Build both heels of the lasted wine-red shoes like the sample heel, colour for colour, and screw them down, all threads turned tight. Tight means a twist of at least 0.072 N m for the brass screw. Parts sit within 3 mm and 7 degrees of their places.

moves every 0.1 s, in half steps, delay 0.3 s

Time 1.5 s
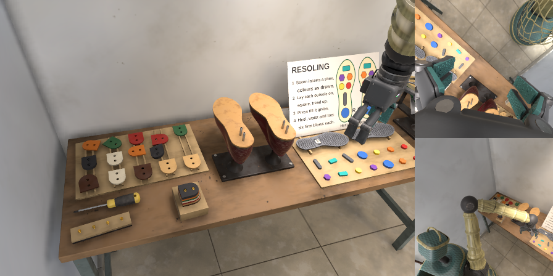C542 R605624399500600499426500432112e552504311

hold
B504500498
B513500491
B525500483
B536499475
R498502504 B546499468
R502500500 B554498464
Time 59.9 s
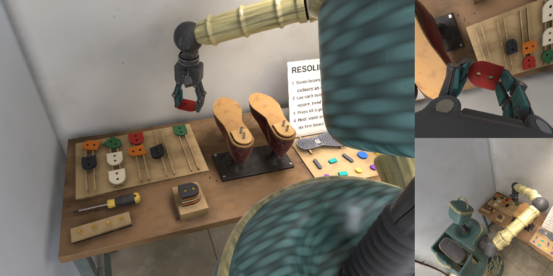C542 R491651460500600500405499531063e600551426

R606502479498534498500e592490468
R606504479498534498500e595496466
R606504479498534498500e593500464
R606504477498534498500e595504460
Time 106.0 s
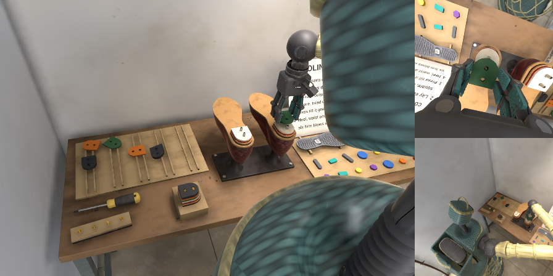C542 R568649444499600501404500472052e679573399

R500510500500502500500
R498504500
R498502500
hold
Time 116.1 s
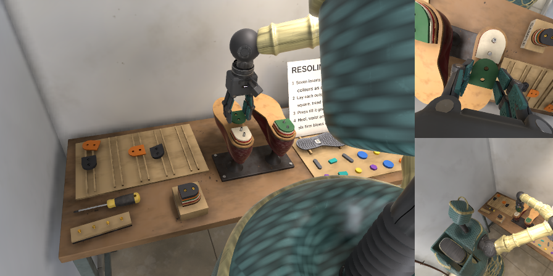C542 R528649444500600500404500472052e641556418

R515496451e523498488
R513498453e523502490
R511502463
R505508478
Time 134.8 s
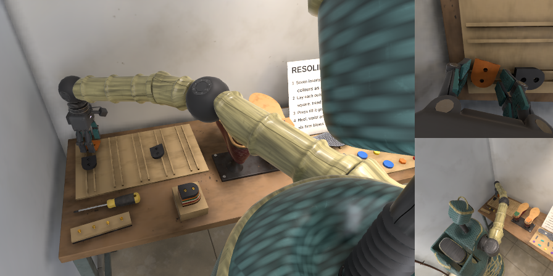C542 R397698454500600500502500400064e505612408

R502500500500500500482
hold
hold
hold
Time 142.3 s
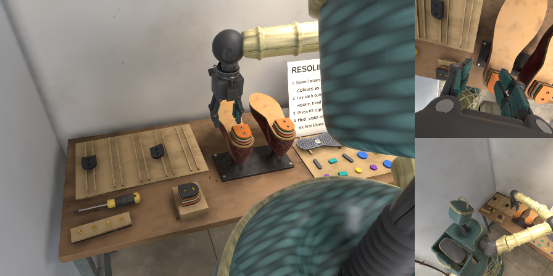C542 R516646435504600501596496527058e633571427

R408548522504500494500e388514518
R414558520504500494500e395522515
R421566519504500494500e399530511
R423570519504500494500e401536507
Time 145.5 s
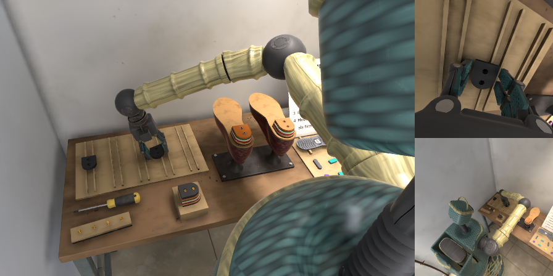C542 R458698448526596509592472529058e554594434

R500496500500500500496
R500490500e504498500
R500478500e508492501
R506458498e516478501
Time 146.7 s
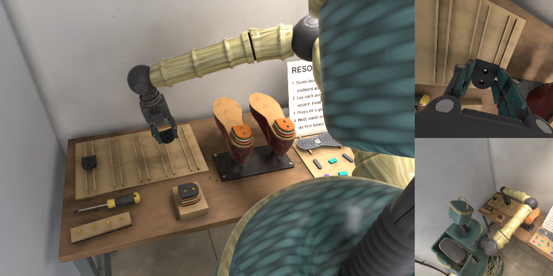C542 R471674446522597508593476529047e571581435

R581436485498502506500e601466489
R585446484498502506500e603478487
R589452484496500506500e609484483
R595464482496500504500e612494482
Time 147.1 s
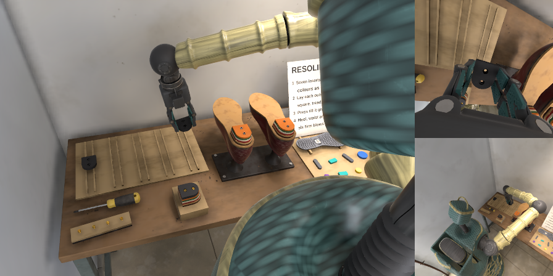C542 R487658443517598507594481529047e591572435

R599474483496502504500e612502478
R601486483496502504500e616506472
R601494483496500506500e614516468
R602500481496500506500e615522464
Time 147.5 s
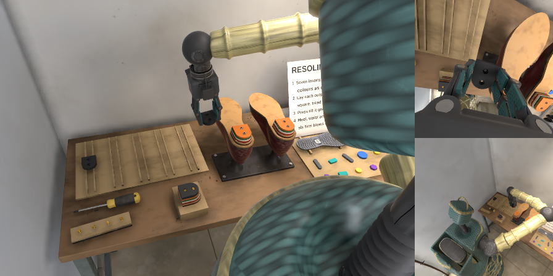C542 R507648440513599505595486529047e615568431

R604502481498502504500e615524458
R604502481498502504500e609532453
R602502481496500504500e610538447
R601504483496500504500e608540441
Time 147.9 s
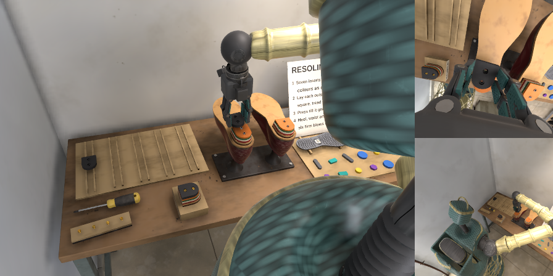C542 R530647436508600503595492529047e641571424

R599504483498500504500e603542437
R589502484498500504500e590542438
R577502485498500504500
R563502488498502502500
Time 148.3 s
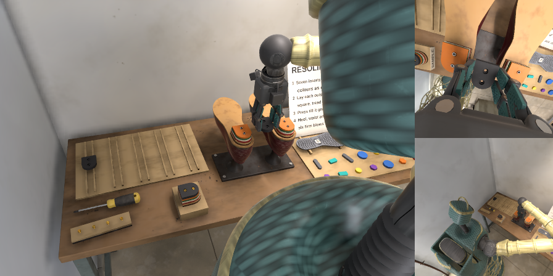C542 R552648433504600501596496528047e666579412

R549502491498502502500
R530502494
R518500495
hold
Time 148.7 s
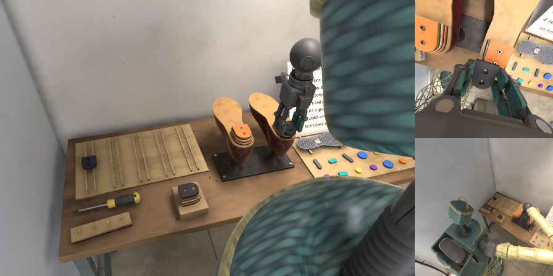C542 R568648430500600500596500528047e683588399

R502500498
hold
hold
hold
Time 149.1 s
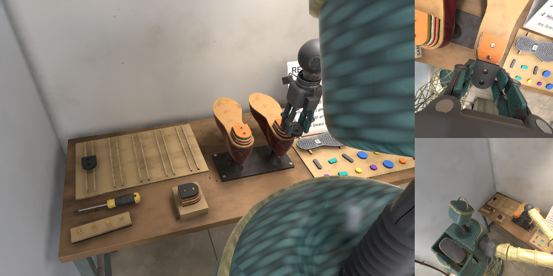C542 R572648429500600500596500528047e688591395

R495498508
R493496520
R487496537
R483496547
R483496545
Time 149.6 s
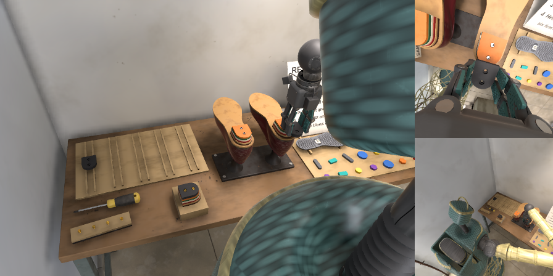C542 R572648430500600500596500528047e687591396

R488496535
R493502520
R497510508
R498512502e502512502
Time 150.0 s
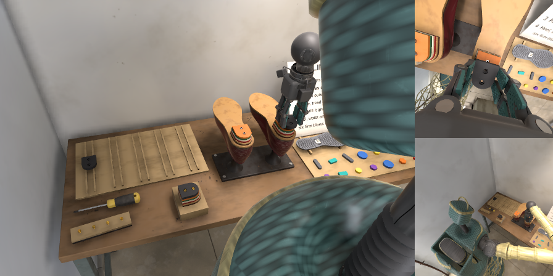C542 R569648439501600499596500528047e683587400

R500510500
R500506500
hold
hold
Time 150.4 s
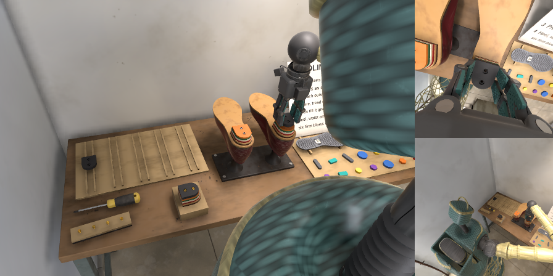C542 R568649442500600500596500528047e681588401

R498500498500500500513
hold
hold
hold
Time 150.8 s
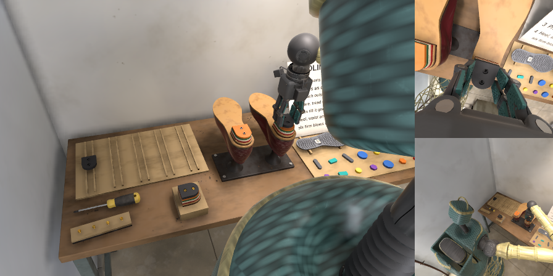C542 R568650442500600500596500528047e682588401

R500496500
R500488500
R498478500
R488466497
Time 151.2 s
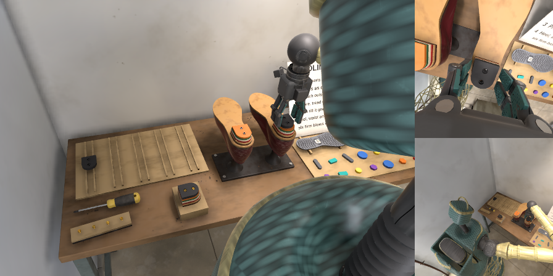C542 R568650442500600500596500528060e682588401

R476460496
R452472497
R430490497
R408502496500498500500e428468551
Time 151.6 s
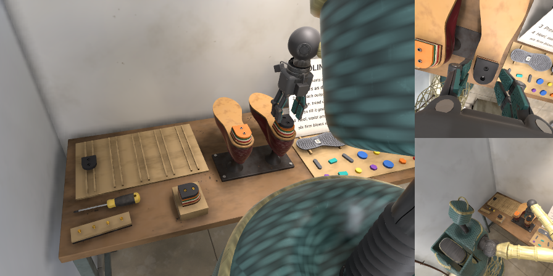C542 R567644442500600500596500528060e681587401

R398504495e416470556
R394506493e408470556
R392508493e404472552
R394508493e401478547
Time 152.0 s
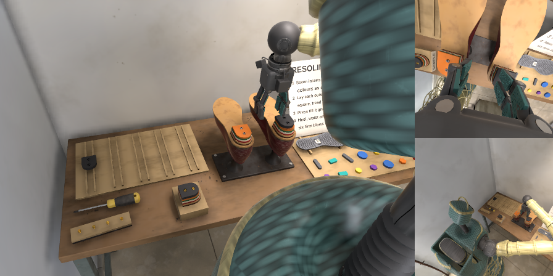C542 R550643441500600500596500528060e669580410

R392506495e401478543
R394508495e399484539
R394512495e397488535
R394516495e398490531
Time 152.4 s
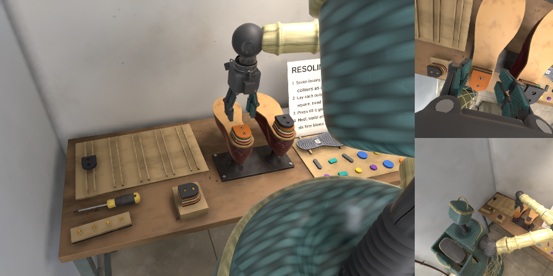C542 R527644440501600500596499528060e648573421

R394518493502498502500e396494527
R394520493e396504525
R396524495e394508521
R398528495e397508515
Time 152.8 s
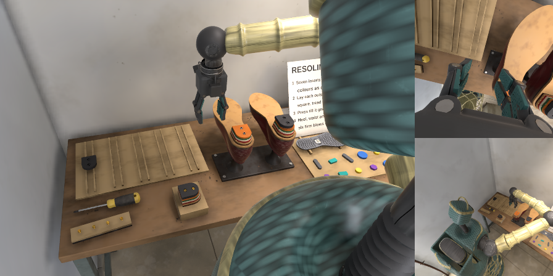C542 R503647438501600499596500529060e625570429

R398532495e397510511
R398534495e399518509
R398536495e399520505
R400540495e400524501
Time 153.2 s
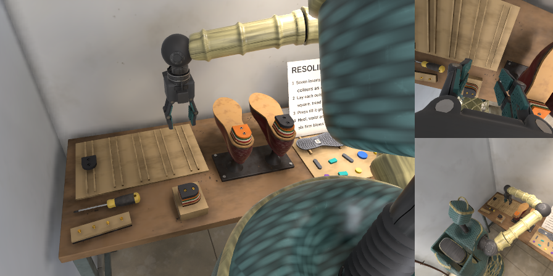C542 R481653437501600500596500529060e602571434

R402538497502498500500e400526497
R400538495e400530493
R400538495e402532489
R400540495e403536485
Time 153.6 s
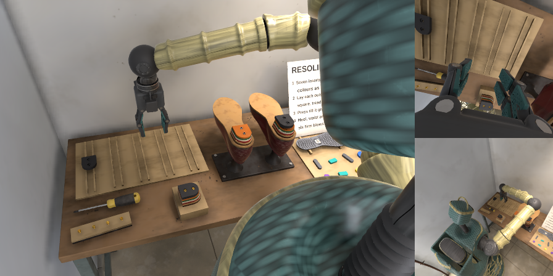C542 R458661435501600499596500530060e579575435

R400538497e403534479
R400538497e403538475
R400538495e406538470
R402538495e406542466
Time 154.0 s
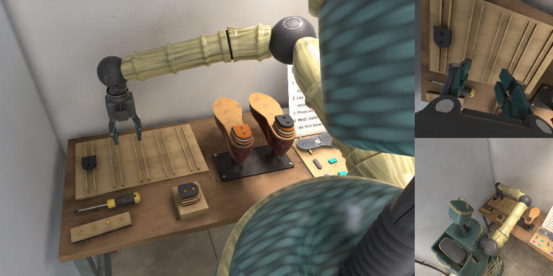C542 R436670434501600499595499530060e556582432

R404538495502498502500e406546462
R416540498e418546462
R432546497
R458546499
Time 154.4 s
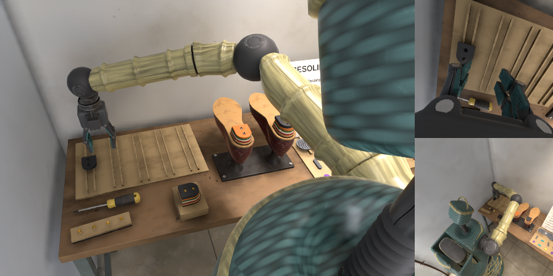C542 R414678432501600499595499530060e534591425

R478544502
R494534504
R500520502
R502508500
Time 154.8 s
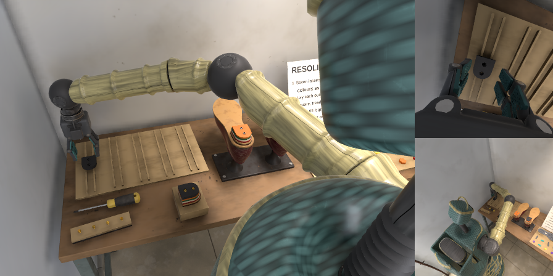C542 R401688432501600499595499531060e518601418

hold
hold
R500500502
hold
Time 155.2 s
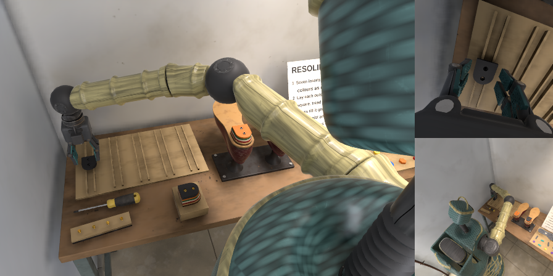C542 R401692432500600500595500531060e517603417

R502508496
R504516494500498500500
R504524494
R502528496e504522502
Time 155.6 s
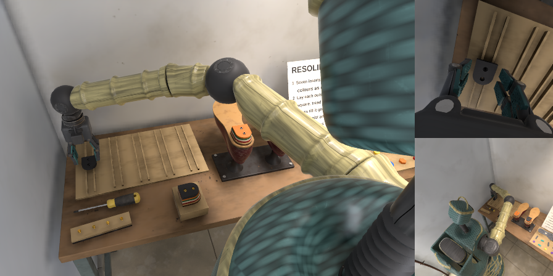C542 R401692432500600500595500531060e517603417

R502526496
R502518500
R500508500
hold
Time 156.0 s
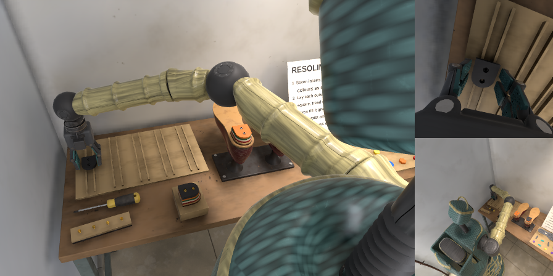C542 R402698431500600500595500532060e517606417

hold
R500498500500500500485
hold
hold
R500500498500500500494
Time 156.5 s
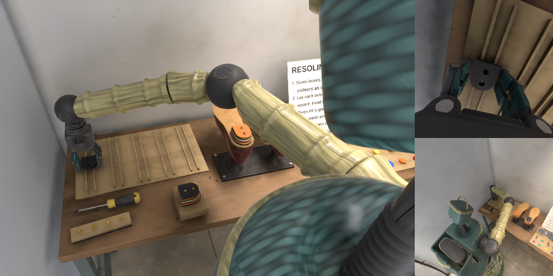C542 R402699431500600500595500532060e517608417

hold
hold
R500496500
R500486500
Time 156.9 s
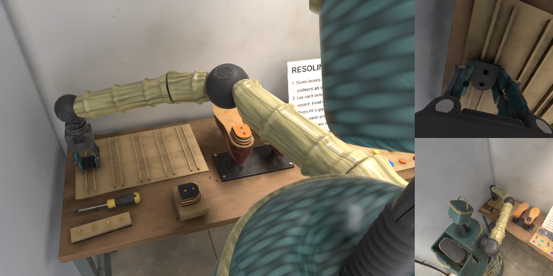C542 R402699431500600500595500532046e517608417

R506470500
R516452499
R536444496
R563448492e568458537
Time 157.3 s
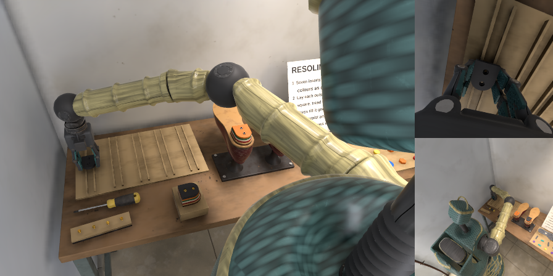C542 R402697431500600500595500532046e517607417

R583454492
R591458492
R595458490498502498500e590454534
R595458488e592460530
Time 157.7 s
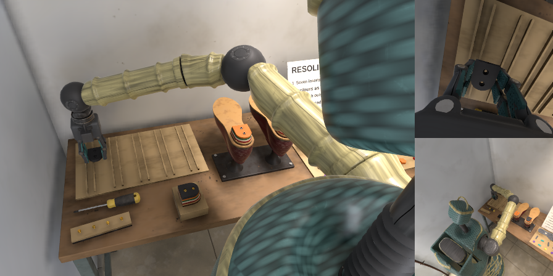C542 R412686430500600501595500532046e527597423

R595458490e591458524
R595458490e591462520
R595458490e593464516
R595458490498502498500e593464512
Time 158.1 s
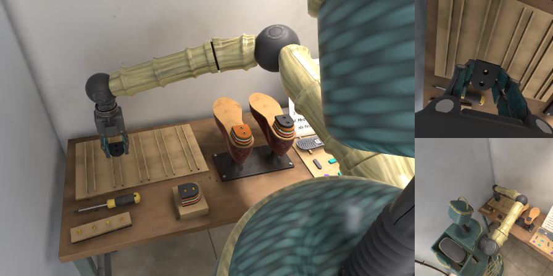C542 R433677428499600501595500531046e547587430

R595458490e592466508
R595458490e594468504
R595460490e594470500
R595458490e596472497
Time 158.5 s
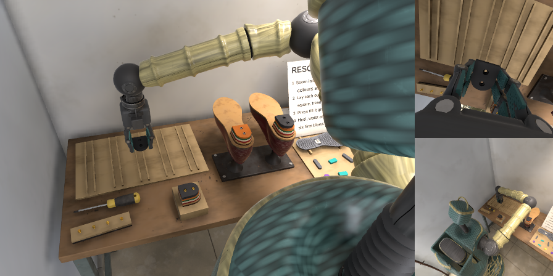C542 R454667426499600501595500530046e568578434

R595458490e597478495
R595462490498502498500e597482491
R597466491e599484487
R599470489e601492485
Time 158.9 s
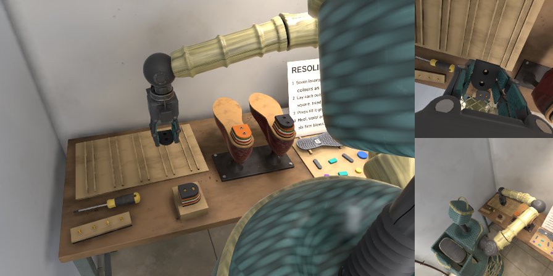C542 R475658424499600501595500530046e589571434

R599474489
R601482489
R601488491498502500500e604508473
R603492489e606516469
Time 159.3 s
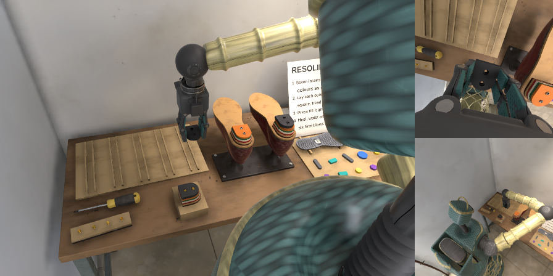C542 R496651422500600501596500529046e611568432

R597498491e598514467
R587502492e586518468
R571502493e570520473
R555502494e554518478
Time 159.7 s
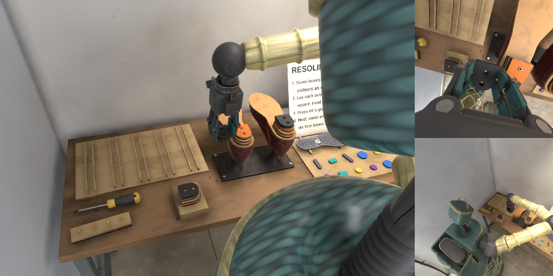C542 R518648420499600500596501529046e635569426

R540504495
R526504498
R512502499
hold
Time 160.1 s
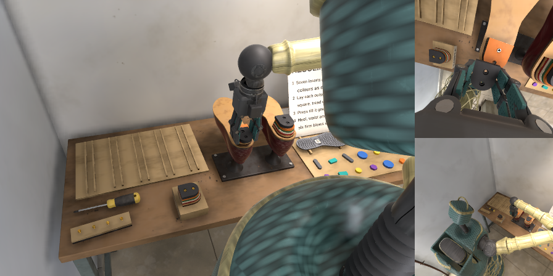C542 R533649419499600500596501528046e652573419

hold
R500498500
hold
hold
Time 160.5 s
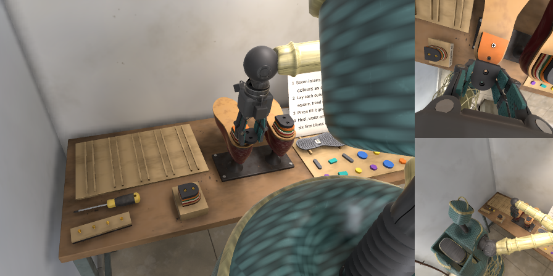C542 R536649419500600500596500528046e655574418

hold
R495500508
R493500518
R490500533
R487500543
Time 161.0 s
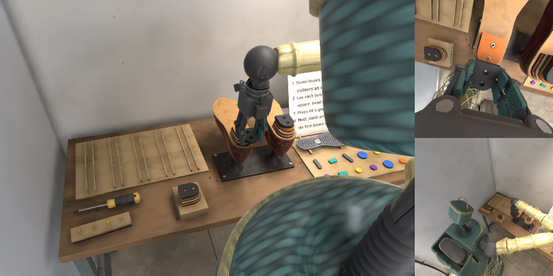C542 R536649419500600500596500528046e656574417

R487502541
R490504533e485508509
R493508520
R497512508
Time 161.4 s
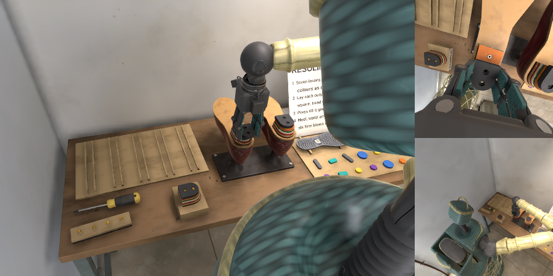C542 R534649425500600499596500528046e653574419

R500512500
R500508498
R498504500
hold
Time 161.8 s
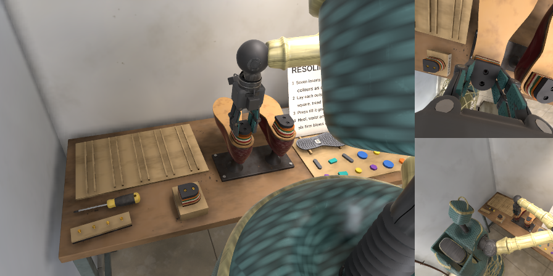C542 R532651431500600500596500528046e651575420

hold
R498500500500502500500
R500494500
R500494498
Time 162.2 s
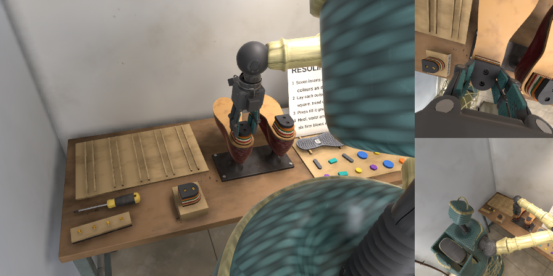C542 R532652430500600500596500529046e651575420

hold
hold
R498502498
R500506498
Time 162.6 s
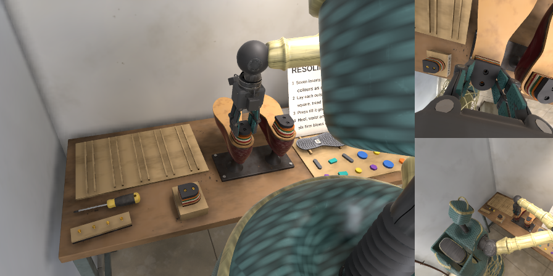C542 R532651430500600500596500528046e652575420

R500508500
hold
hold
R500500500
